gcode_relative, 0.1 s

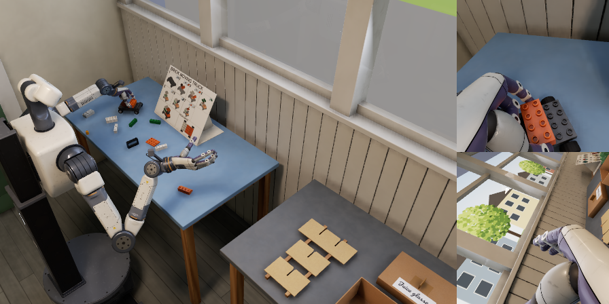R 480 -470 367, 93 -1 36, -2 -100 1, 96, tips 15 -12 123, 21 106 124, 4 106 125, -13 107 122, -28 104 102. L 661 440 52, 29 -34 -89, -76 -64 0, 37, tips 16 -12 125, 17 -84 126, 7 -45 62, -10 -43 56, -22 -41 51. Base. Camera -291 -1488 1410, 51 57 -65, 74 -67 -2

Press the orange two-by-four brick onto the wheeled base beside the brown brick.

T2 G91 G1 X0.0 Y0.0 Z-1.1 A0.0 B0.0 C0.0 S22.3
